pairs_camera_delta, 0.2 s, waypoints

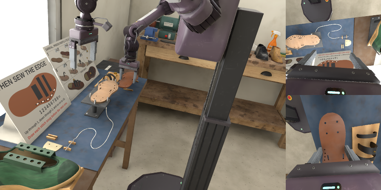R -92 -93 1453, -14 89 44, -95 -24 18, 73. L -220 -128 906, -13 89 44, -39 36 -85, 110. Base. Camera 646, 14 -89 -44

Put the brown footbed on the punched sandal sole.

R: position x=+1 y=-29 z=-40 rotation rx=-0.1 ry=+0.9 rz=+0.3 grip=-11 | L: position x=-10 y=+32 z=-10 rotation rx=-1.1 ry=+7.9 rz=+4.4 | base forward=+0 left=+0 turn_left=+0.0
